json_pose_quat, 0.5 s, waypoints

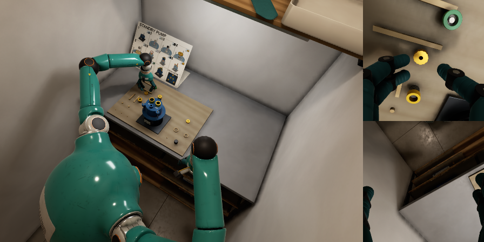R 325 -180 358, 0 0 -100, 0 100 0, 126, tips 0 -75 146, 12 74 147, -12 74 147. L 462 535 68, 0 -1 -100, 69 -73 1, 35, tips 0 27 146, 12 -25 147, -12 -25 147. Base. Camera 72 -377 1145, 36 45 -82, 87 -49 11
{"right": {"position": [0.325, -0.180, 0.358], "rotation": [0.000, 0.000, 1.000, 0.000], "gripper": 0.126, "thumb": [0.000, -0.075, 0.146], "index": [0.012, 0.074, 0.147], "middle": [-0.012, 0.074, 0.147]}, "left": {"position": [0.462, 0.535, 0.068], "rotation": [0.005, 0.929, 0.370, 0.000], "gripper": 0.035, "thumb": [0.000, 0.027, 0.146], "index": [0.012, -0.025, 0.147], "middle": [-0.012, -0.025, 0.147]}, "base": [0.000, 0.000, 0.000]}

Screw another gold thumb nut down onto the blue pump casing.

{"left": {"position": [0.462, 0.537, 0.029], "rotation": [0.004, 0.926, 0.377, 0.000], "thumb": [0.000, 0.026, 0.146]}}
